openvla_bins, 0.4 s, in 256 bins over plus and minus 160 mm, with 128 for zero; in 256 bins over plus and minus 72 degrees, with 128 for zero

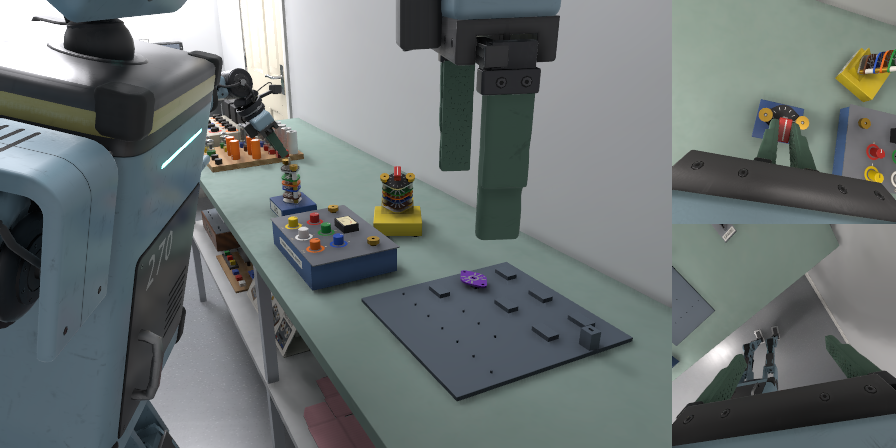R 82 -27 341, 4 93 37, -2 38 -93, 110. L -142 -189 1469, 50 71 49, 39 32 -86, 15. Base. Camera 547, -4 -93 -37

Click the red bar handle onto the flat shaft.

128 128 128 128 128 128 255 135 127 131 128 128 128 19 128 128 128
